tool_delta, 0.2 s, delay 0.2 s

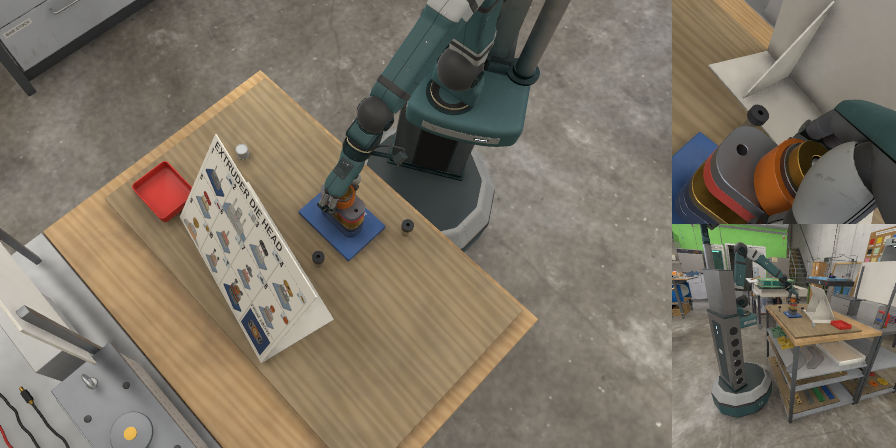R 31 1205 575, 4 100 -3, -72 0 -70, 49, tips 15 14 125, 21 78 125, 4 79 126. Base. Camera 2137, 1 92 39, 100 -1 0

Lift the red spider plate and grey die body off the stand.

R501499468500500500485t504541487i500471492m501483495 B500500500
